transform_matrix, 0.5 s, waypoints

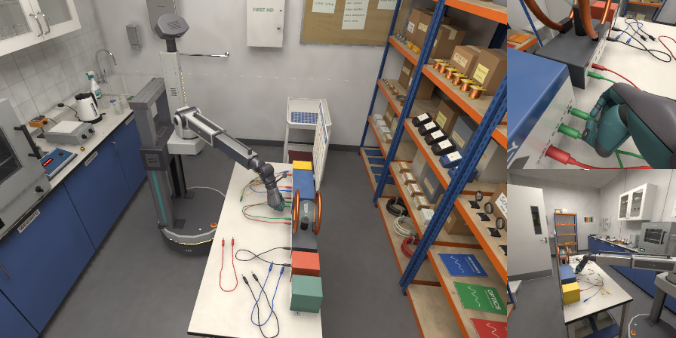R 698 -586 29, 49 25 -84, -5 -95 -31, 0, tips 17 37 105, 19 55 103, 7 36 87, -9 31 79, -18 32 70. Base. Camera 598 -1783 1152, -5 81 -59, 100 6 1
matrix: 0.871 -0.048 0.489 0.698 -0.191 -0.950 0.246 -0.586 0.453 -0.307 -0.837 0.029; gripper: 0.000; thumb: 0.017 0.037 0.105; index: 0.019 0.055 0.103; middle: 0.007 0.036 0.087; ring: -0.009 0.031 0.079; little: -0.018 0.032 0.070
base: 0.000 0.000 0.000

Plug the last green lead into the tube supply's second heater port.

matrix: 0.871 -0.048 0.489 0.701 -0.191 -0.950 0.246 -0.586 0.453 -0.307 -0.837 0.029; thumb: 0.020 0.053 0.093; index: 0.023 0.040 0.092; middle: 0.007 0.033 0.081; ring: -0.008 0.030 0.072; little: -0.016 0.031 0.064
